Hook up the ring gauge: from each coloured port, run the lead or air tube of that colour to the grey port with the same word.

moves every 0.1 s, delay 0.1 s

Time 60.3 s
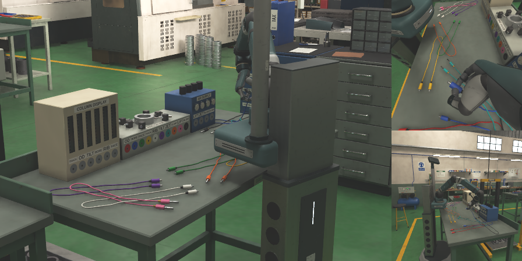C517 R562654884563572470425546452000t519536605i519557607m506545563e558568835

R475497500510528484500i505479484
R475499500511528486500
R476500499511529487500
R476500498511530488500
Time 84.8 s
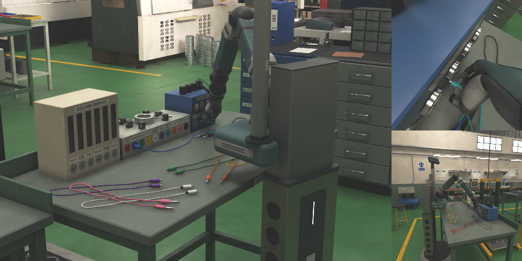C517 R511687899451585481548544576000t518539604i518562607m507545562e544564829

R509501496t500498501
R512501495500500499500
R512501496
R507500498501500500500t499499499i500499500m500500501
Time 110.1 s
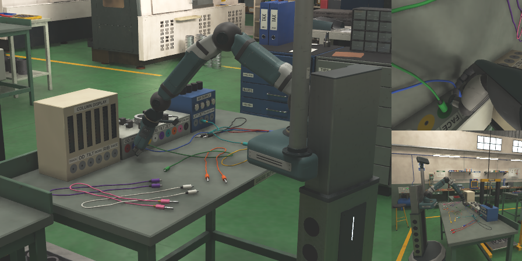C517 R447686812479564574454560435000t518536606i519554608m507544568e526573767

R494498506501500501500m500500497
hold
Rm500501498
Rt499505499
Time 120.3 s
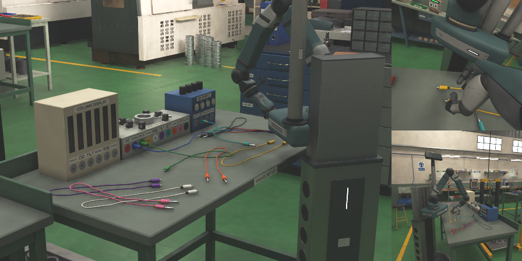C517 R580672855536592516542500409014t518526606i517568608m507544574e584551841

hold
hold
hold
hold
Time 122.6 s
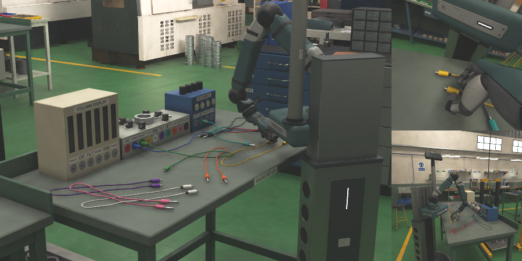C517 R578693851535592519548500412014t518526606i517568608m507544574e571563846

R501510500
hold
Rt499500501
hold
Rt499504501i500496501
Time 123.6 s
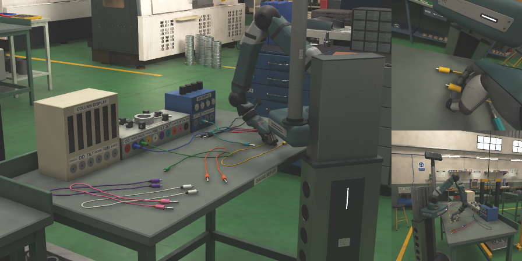C517 R578695851534592519548500412009t518530606i518564607m507544574e569566847

Rt499497501i501496501
Rt499497500i501496500
Ri500496500
Ri500496501
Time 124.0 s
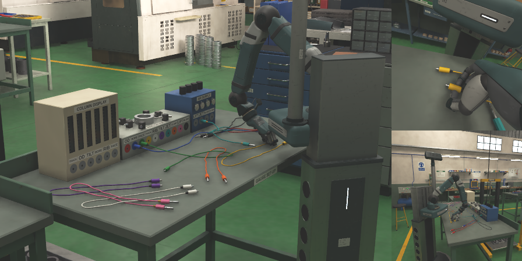C517 R578695851534592519548500412006t518530606i519559607m507544574e569566847

Ri500496501
hold
Rt500508498i501494497m500500499
Rt501517493i503487491m500500497
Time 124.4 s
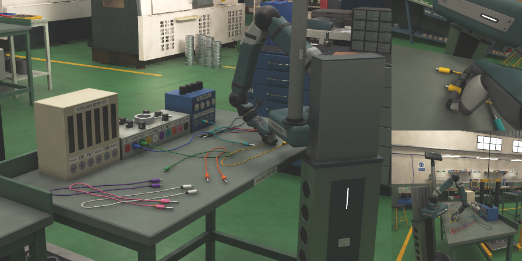C517 R578695851534592519548500412005t518529605i519555607m507544574e569566847

Rt502524488i504482485
Ri504482486m500500497
Rt502523487i505479485m500500497
Rm500500497
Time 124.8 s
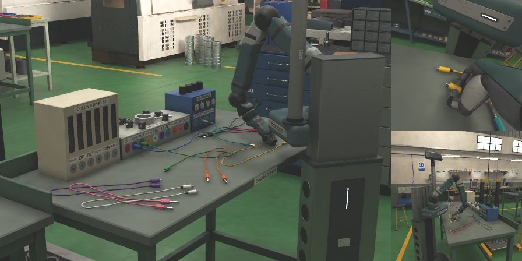C517 R578695851534592519548500412001t519533605i519555606m507544571e569566848

Rm500500497
R500500500
R500488500m500500497
R500472500
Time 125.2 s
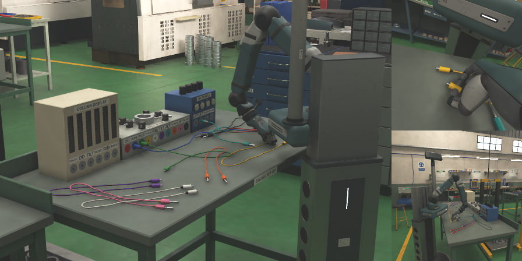C517 R578695851534592519548500412000t519534606i519555607m507544568e569566848

R499458499504503499500t501518488i505480486m500500497
R497452500508508497500t500514491i504483489m500500497
R493453501514515495500
R490457501520521495500t501517489i505481487m500501498
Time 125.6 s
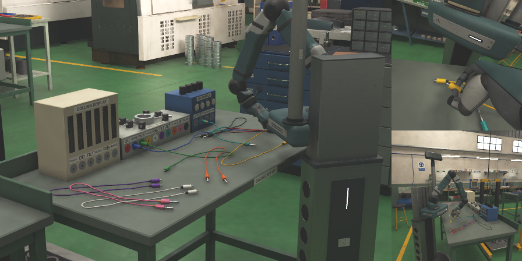C517 R577679851537590522543505410000t519534606i519555607m507544564e578555840

R489463502522524495500t501519487i505479484
R488469502521526495500t502521485i506477482
R487476504520527496500
R486482504520528497500
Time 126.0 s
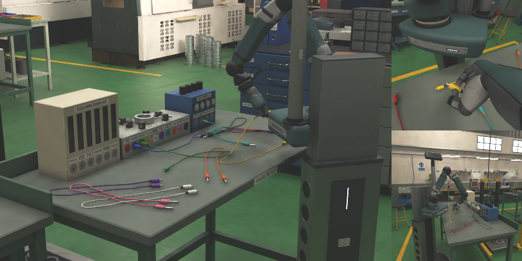C517 R573662853553578533512531406001t519534606i519555607m507545562e588547832

R486487504519529497500t501520487i505478484
R485492504518529497500t500516489i504481487
R484497505517529498500t500515490i504482488
R484499505516529499500t500511493i503485491m500501499
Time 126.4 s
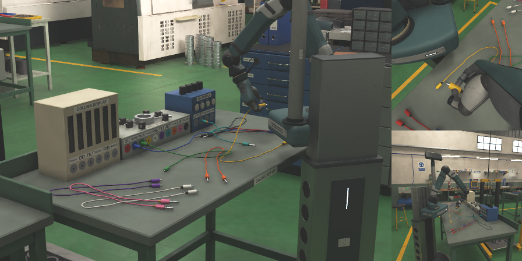C517 R567656854569566528477557421000t519535606i519555608m507545562e590545831

R484500505516530499500t499508495i502488493
R484501505515531499500
R485500506514531500500m500500501
R485500505514531501500t501510493i501486491
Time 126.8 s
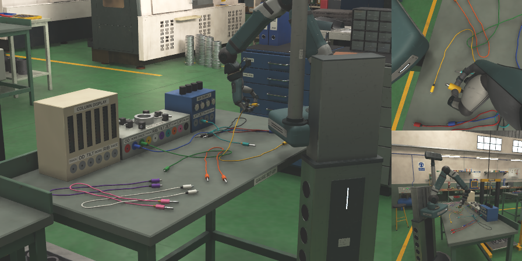C517 R560656855579560509450573454002t518534606i520556608m507546561e589546832

R485500504513531501500i501487492
R485499504512531501500i501486491
R485499504511532501500t502513492i503484489
R486499503511532502500t502515491i504482488
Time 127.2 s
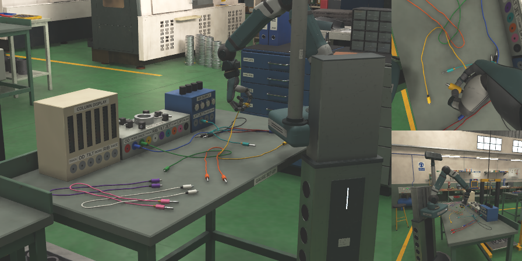C517 R554655856577561483437578496001t518534606i519556608m507546562e590546832

R486499503511533503500t502517489i504480486
R486499502510533503500t502520487i505479484
R486500502509532503500t503522485i506477482
R486499501508532504500i505477482
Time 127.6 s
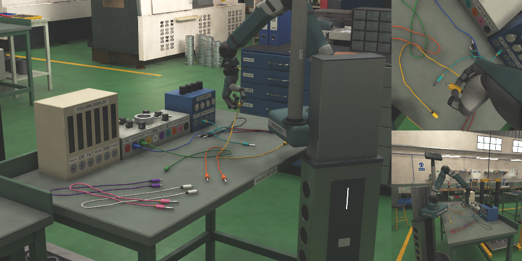C517 R547655857561568459444573538001t518534606i519555608m507546563e592545831

R486499500507533504500
R487499499507533505500
R486499499506533506500
R485499498505533506500
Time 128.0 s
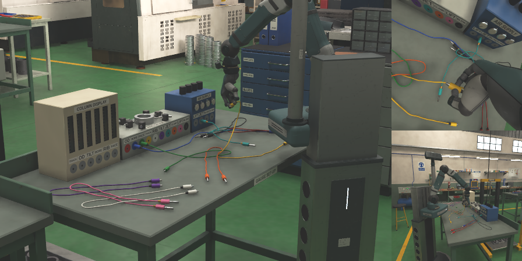C517 R540656856532576444466565568001t518535606i519555608m507546563e595543829

R484501497504533507500
R481502496503533508500
R477503494502533509500
R472505492501533510500
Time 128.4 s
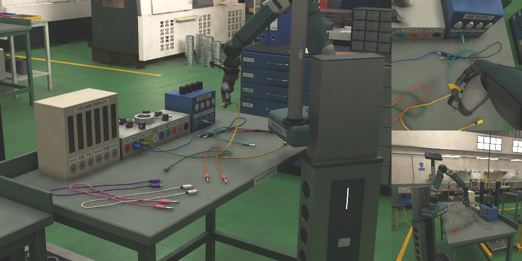C517 R531656855495581442498558582001t518535606i519555608m507546563e597542826

R465509488499531510500
R460512484498529510500
R456514481497524510500
R455516479497518509500
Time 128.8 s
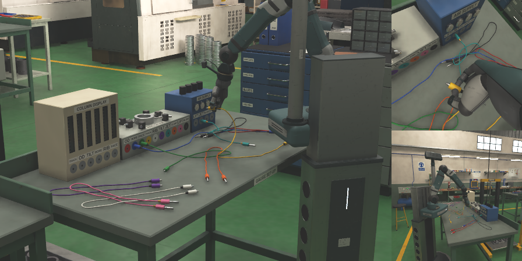C517 R515659850459578452527560575001t518535606i519555608m507546563e592543825

R455517477497513507500
R455518475497509506500
R456518472497507505500
R458517470496507505500
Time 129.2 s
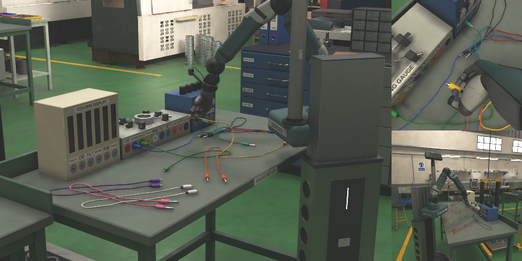C517 R495667841442570459535567566001t518535606i519555608m507546563e579550824

R460517469496507505500
R461517468496506505500
R462519469496506505500
R465521474497505504500
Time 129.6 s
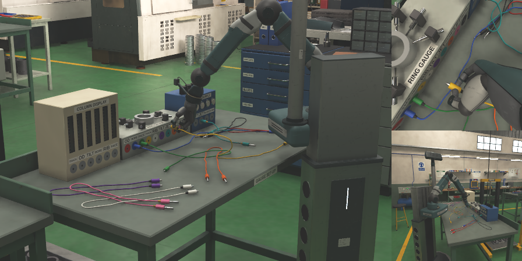C517 R477674829433564462537573558001t519535606i519555608m507546563e566558820

R472524487498503502500
R479524501
R482519509
R485511511501500500500t502520487i505478483
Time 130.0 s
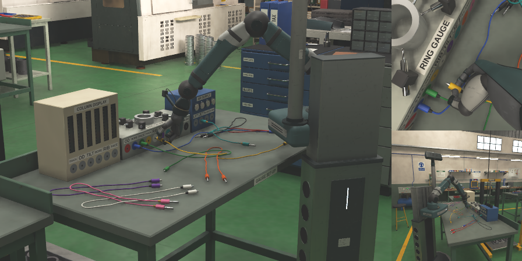C517 R464684823429561463537576554001t519535606i519555608m507546563e555569818

R491505507t501517489i504480485
Rt501513491i504483488m500500499
Rt501509494i503486491m500500498
Rt500508495i502488492m500500499
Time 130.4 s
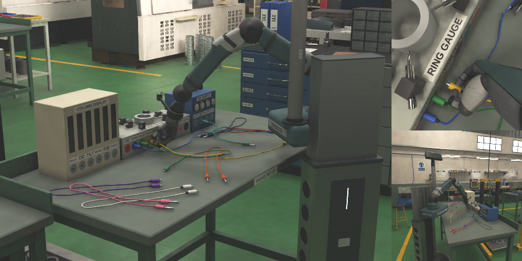C517 R459687825429561464537575554001t518535606i519555608m507546562e552574819

hold
hold
hold
hold
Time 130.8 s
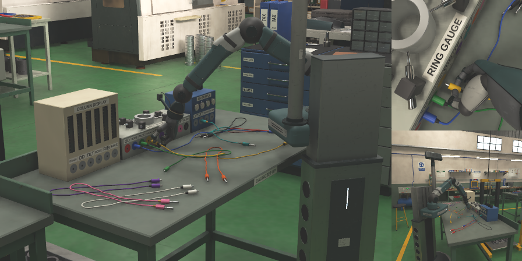C517 R460687826429561464537575554001t518534606i521556608m507546561e552574819

R500499501500500496500
R499499502499500492500
R499500503499500491500
R499500502499500491500
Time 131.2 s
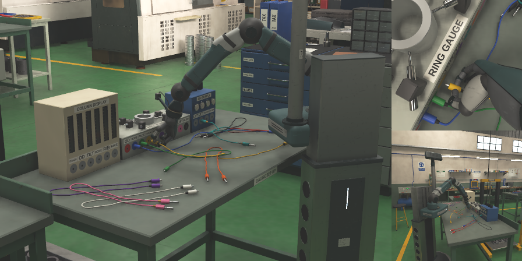C517 R459687826433565463541574554001t518534606i521556608m507546561e551575819

hold
hold
hold
R499500502
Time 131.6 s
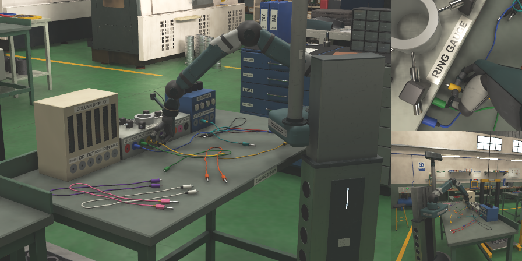C517 R459687826438569463547570553001t518534606i521556608m507546561e550577820

R497501504
R495500504t502509495i500487492m500500501
R496500503
R498500502500500500500
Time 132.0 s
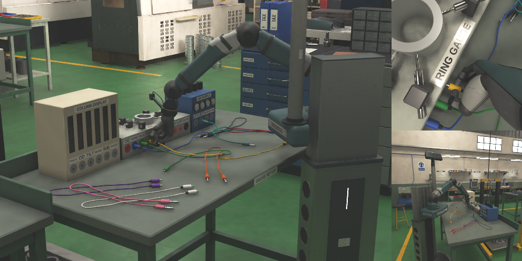C517 R458687828438569463547570553001t518534606i520556608m507546562e549578820

Rt503511493i502485490
Rt503514492i503483489
Rt503516490i503481487
Rt504519488i505480485
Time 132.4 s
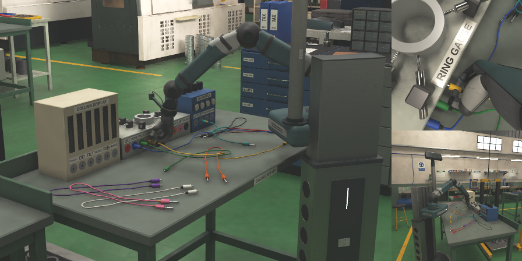C517 R458687828438570463547570553001t517534606i519555608m507546562e549578820

R499500501500501499500t505522485i506478482
R497499501499503497500
R494499503499505496500
R493499504499504496500
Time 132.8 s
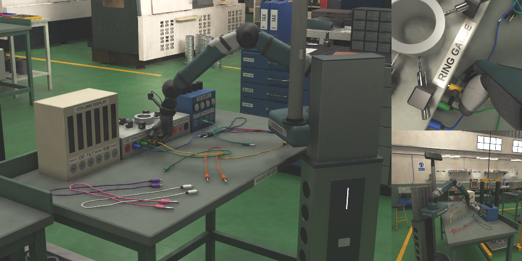C517 R457687828439571464550569552001t517534606i519555607m507546562e549579820

R492499505499503496500
R490499507
R489500508500502500500t504521485i505478483
R492500507500501500500
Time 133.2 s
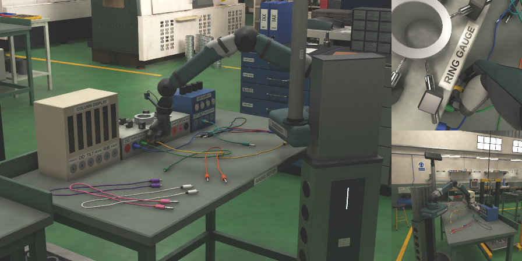C517 R456687829442573465555567549001t516535606i519555607m507546562e547582821

hold
hold
hold
R497500503t505516490i504482488
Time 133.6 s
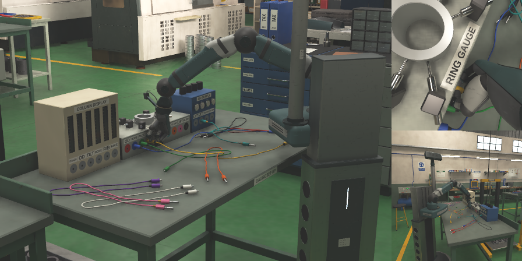C517 R455687829441573466556567549000t513536605i519555608m507546562e547583821

R499499502500500500500t502506497i501493496
R500499501t500499500i500501500
R501500501t500497500i500502500
R500500500t501495499i500504499
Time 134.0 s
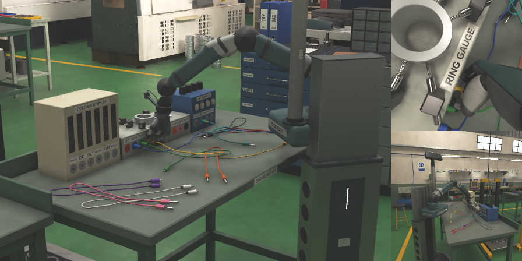C517 R455686830441573466556567548002t513534606i518557609m507546562e547582821

Rt502490501i499511499m500499505
Rt504490501i499509499m500499506
Rt503497500m500500506
Rt503502499i500501500m499500506
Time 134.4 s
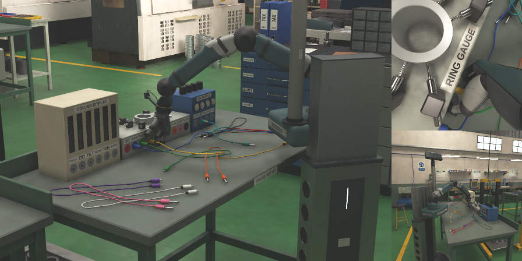C517 R455686830441573466556567548017t515524607i518567607m507544567e547582821

Rm499499505
R501500499t501502500m500499504
Rm500499503
hold
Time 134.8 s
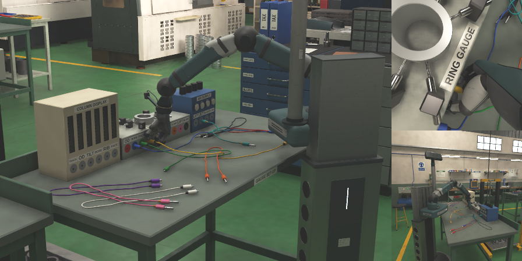C517 R456686829441573466556567548013t517527606i518567608m506544573e547582821

hold
R508491502t500498500i500501500
R518482503
R527473497
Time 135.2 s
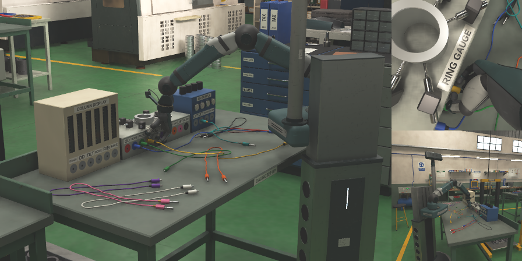C517 R458684830441573466556567548014t517527606i518567608m506543574e548580821

R531470493500501500500
R534476505500504499500
R536484523500507499500
R534492537500508499500
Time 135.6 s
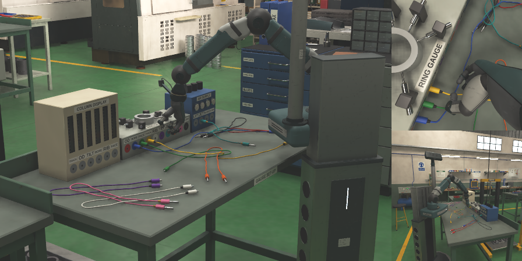C517 R471673831440573468558568546015t517526606i518568608m506543574e558566820

R533498542500509499500
R534501542500510500500
R536500541500510500500
R538499540500510500500
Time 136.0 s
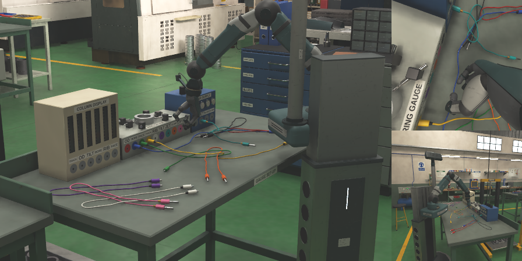C517 R486672849436573477563568537015t517526606i518568608m506543574e567559827

R539500539500511499500
R541501537500511499500
R543501535500511500500
R545500532500511500500
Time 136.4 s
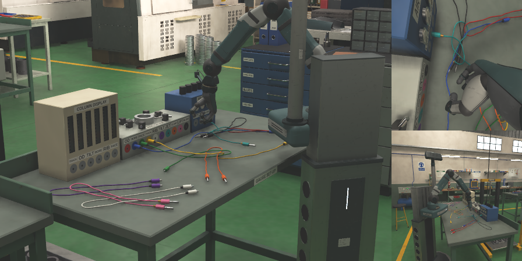C517 R503672865433573487569568527015t517526606i518568608m506543574e576554833

R546500530500511500500
R547500528500511499500
R549500526500512499500
R551500523500512500500
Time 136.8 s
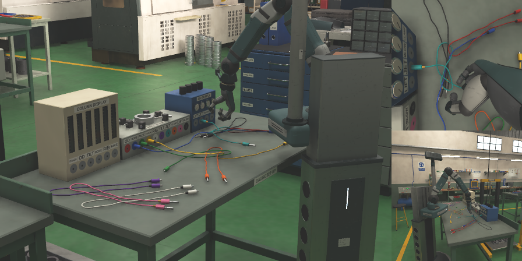C517 R523672878432573498572568515015t517526606i518568608m506543574e585549836

R552500519500512500500
R552500516500512500500
R552500514500512500500
R546500510500511500500
